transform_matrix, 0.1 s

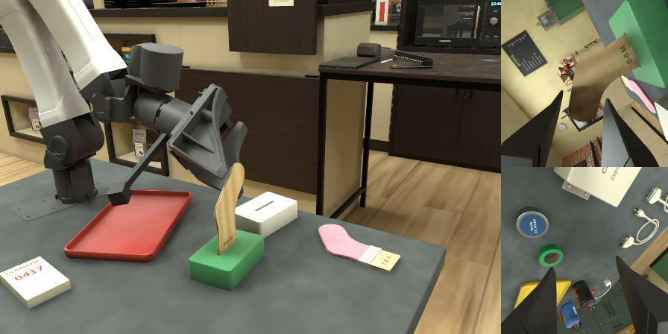R 341 -303 133, 51 3 -86, 56 74 37, 75. L 402 349 105, 98 8 -18, -19 64 -75, 52. Camera 783 13 318, -66 66 -36, 71 70 -3
right matrix: -0.649 0.560 0.515 0.341 0.668 0.744 0.034 -0.303 -0.364 0.366 -0.857 0.133; gripper: 0.075
left matrix: -0.058 -0.190 0.980 0.402 -0.768 0.635 0.077 0.349 -0.637 -0.749 -0.183 0.105; gripper: 0.052

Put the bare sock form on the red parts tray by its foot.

left matrix: -0.056 -0.187 0.981 0.402 -0.768 0.636 0.078 0.349 -0.638 -0.749 -0.179 0.105; gripper: 0.045
